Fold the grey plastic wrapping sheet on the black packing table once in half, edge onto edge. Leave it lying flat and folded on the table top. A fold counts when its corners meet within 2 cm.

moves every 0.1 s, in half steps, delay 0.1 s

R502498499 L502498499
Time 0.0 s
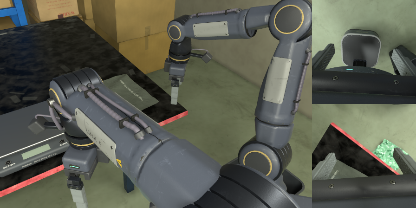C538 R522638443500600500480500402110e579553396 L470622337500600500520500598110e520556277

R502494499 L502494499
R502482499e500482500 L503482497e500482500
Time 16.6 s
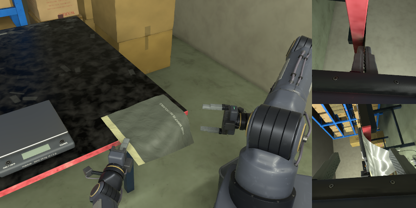C538 R550678455401503515502600493095e618598438 L480677423520500598500400500002e482644295

hold
hold
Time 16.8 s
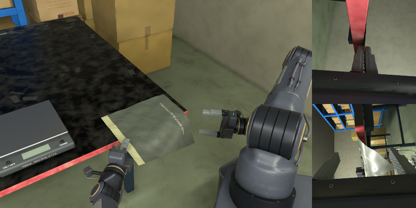C538 R550682455401499511499600500095e618605439 L480677423520500598500400500002e482644295

hold
R479498503
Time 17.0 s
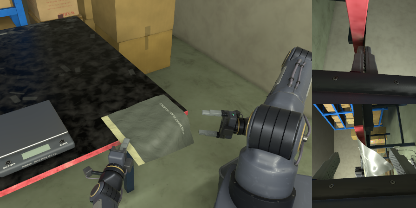C538 R550682455401499511499600500095e618605439 L480677423520500598500400500002e482644295

R451498505500500500495
R437498504
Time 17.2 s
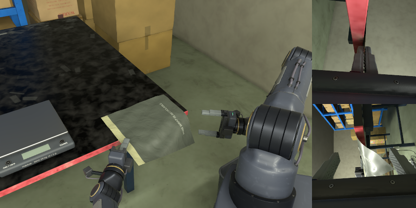C538 R548682455401500511500600500095e618605440 L480677423520500598500400500002e482644295

R439496505500500500471
R441492505
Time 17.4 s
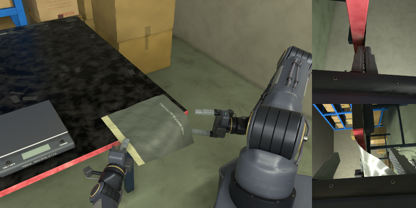C538 R541682456401499511500600500095e614606441 L480677423520500598500400500002e482644295

R450488503500502500460
R467478502500502500460
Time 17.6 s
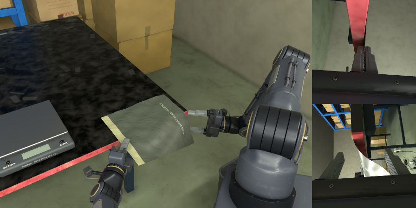C538 R535682457401500511500600500069e612606443 L480677423520500598500400500002e482644295

R486472499500500500473e503480497
R496478498e503482497
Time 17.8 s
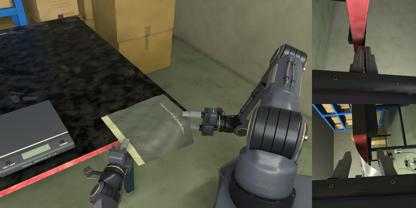C538 R531680457401500512500600500041e610605444 L480677423520500598500400500002e482644295

hold
hold
